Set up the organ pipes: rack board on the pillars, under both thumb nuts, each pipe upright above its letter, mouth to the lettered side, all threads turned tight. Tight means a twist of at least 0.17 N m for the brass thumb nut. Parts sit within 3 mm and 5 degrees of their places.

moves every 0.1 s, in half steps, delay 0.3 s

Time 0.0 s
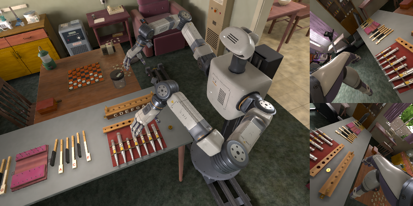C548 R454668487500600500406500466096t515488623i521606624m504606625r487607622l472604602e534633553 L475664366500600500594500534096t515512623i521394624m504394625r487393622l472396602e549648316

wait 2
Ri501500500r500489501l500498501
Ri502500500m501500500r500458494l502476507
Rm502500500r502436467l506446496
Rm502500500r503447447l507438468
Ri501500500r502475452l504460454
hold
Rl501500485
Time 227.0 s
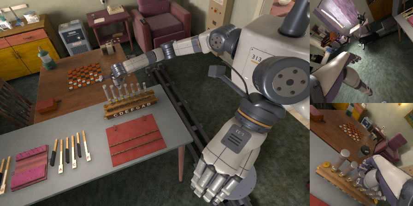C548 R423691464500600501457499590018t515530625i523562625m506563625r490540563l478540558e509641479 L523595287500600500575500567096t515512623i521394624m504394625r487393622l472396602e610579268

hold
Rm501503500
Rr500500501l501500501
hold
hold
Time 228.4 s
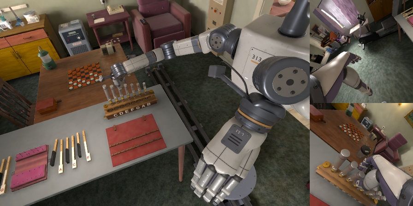C548 R423691464500600501457499590031t515524624i523570625m507570625r490540566l479539559e509641479 L523595287500600500575500567096t515512623i521394624m504394625r487393622l472396602e610579268

R500432500
R500448500
R500468500
R500486500
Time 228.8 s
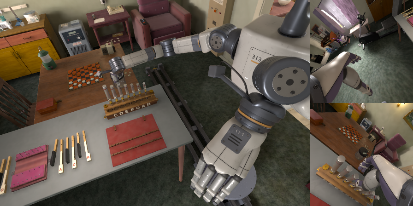C548 R423680464499600501457499590031t515524624i523570625m507570625r490540566l479539559e508637481 L523595287500600500575500567096t515512623i521394624m504394625r487393622l472396602e610579268

R500494500
hold
hold
hold
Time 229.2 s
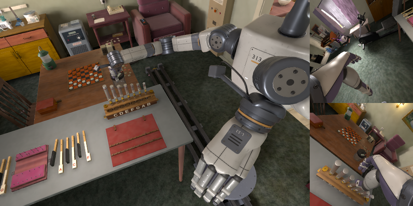C548 R423672464499600501457499590031t515524624i523570625m507570625r490540566l479539559e507634482 L523595287500600500575500567096t515512623i521394624m504394625r487393622l472396602e610579268

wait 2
R505492498
R514482497
R525464493
R532454489e508482518
R530458490
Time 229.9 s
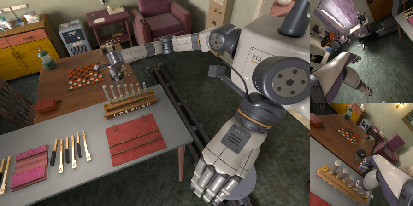C548 R424671464500600501457499590031t515524624i523570625m507570625r490540566l479540559e507634482 L523595287500600500575500567096t515512623i521394624m504394625r487393622l472396602e610579268

R522470494
R510486496
hold
hold
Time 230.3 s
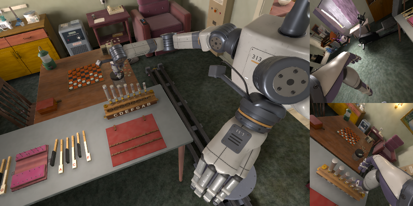C548 R430663462499600501457499590031t515524624i523570625m507570625r490540566l479540559e509631485 L523595287500600500575500567096t515512623i521394624m504394625r487393622l472396602e610579268

hold
hold
hold
hold
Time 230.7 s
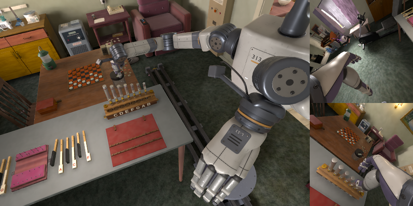C548 R430662462500600501457499590031t515524624i523570625m507570625r490540566l479540559e509631486 L523595287500600500575500567096t515512623i521394624m504394625r487393622l472396602e610579268

hold
hold
hold
hold
hold
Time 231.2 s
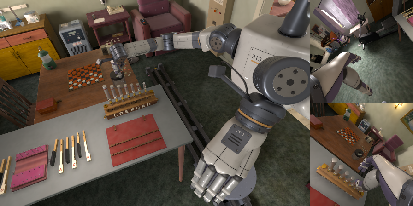C548 R431662462500600501457499590031t515524624i523570625m507570625r490540566l479540559e509631486 L523595287500600500575500567096t515512623i521394624m504394625r487393622l472396602e610579268

hold
hold
hold
hold
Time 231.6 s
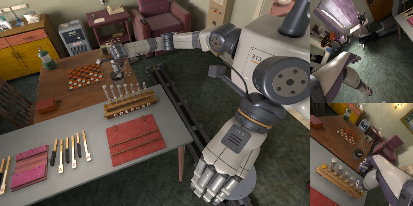C548 R431662462500600501457499590031t515524624i523570625m507570625r490540566l479540559e509631486 L523595287500600500575500567096t515512623i521394624m504394625r487393622l472396602e610579268

done
